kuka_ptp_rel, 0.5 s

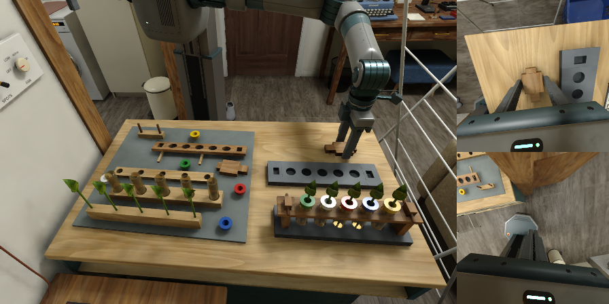R joints 126 38 -84 127 129 -94 92, 373 -141 1260, 0 0 -100, 0 -100 0, 2. L joints 112 103 -122 82 86 -79 -86, 316 805 894, 0 0 -100, 92 39 0, 61. Torso joints 748. Base. Camera 998 744 1485, -62 -33 -71, -43 90 -5

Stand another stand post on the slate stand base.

R: GRIP(6.0)
L: PTP_REL {A1 0.07, A2 0.84, A3 5.32, A4 1.24, A5 -0.80, A6 -5.18, A7 -0.17}
L: GRIP(60.8)
